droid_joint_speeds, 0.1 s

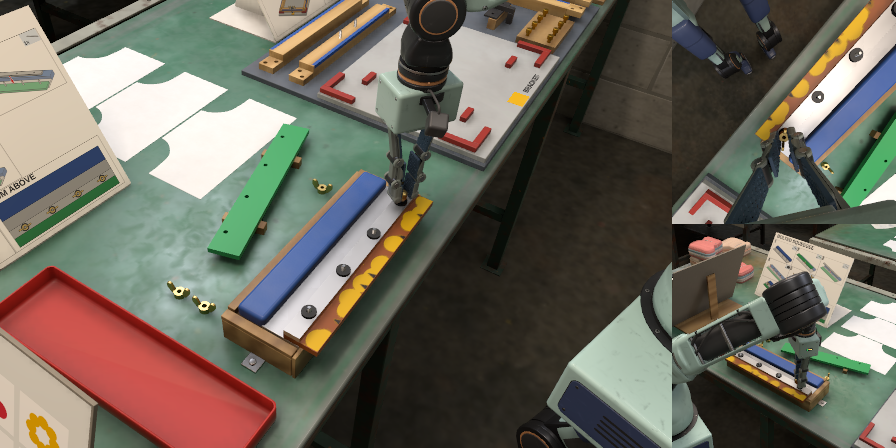R joints 51 53 69 118 -61 58 -112, 451 16 918, -1 0 -100, 28 96 0, 14. Torso joints 386. Base. Camera 12 571 1520, 51 -49 -70, -65 -75 5

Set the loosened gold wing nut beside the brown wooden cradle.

[0.00, -0.01, 0.00, 0.00, 0.01, 0.00, -0.01, 1.00, 0.000, 0.000, 0.000, 0.00]
